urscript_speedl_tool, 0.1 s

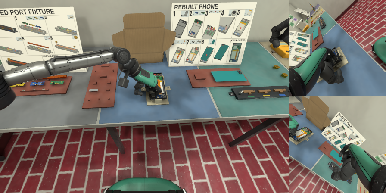R 358 205 294, 0 100 -1, -17 1 98, 24, tips 17 20 106, 16 73 108, 6 44 74, -10 40 66, -21 39 59. L 10 461 354, -6 100 -1, -100 -6 -2, 22, tips 16 -21 106, 16 -73 110, 6 -44 74, -9 -40 66, -21 -39 59. Base. Head 0 45. Camera 495, 0 80 60, 100 0 0

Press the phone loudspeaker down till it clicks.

speedl(in_tool([0.000, 0.000, 0.000, 0.00, 0.00, 0.00]), a=5) # right
rq_move(192) # right
set_thumb([0.000, 0.000, 0.000]) # right
set_index([0.000, 0.000, 0.000]) # right
set_middle([0.000, 0.000, 0.000]) # right
set_ring([0.000, 0.000, 0.000]) # right
set_little([0.000, 0.000, 0.000]) # right
speedl(in_tool([0.000, 0.000, -0.059, 0.00, 0.00, 0.00]), a=5) # left
rq_move(192) # left
set_thumb([0.000, 0.000, 0.000]) # left
set_index([0.000, 0.000, 0.000]) # left
set_middle([0.000, 0.000, 0.000]) # left
set_ring([0.000, 0.000, 0.000]) # left
set_little([0.000, 0.000, 0.000]) # left
set_base([0.000, 0.000, 0.00])
set_head([0.00, 0.00])
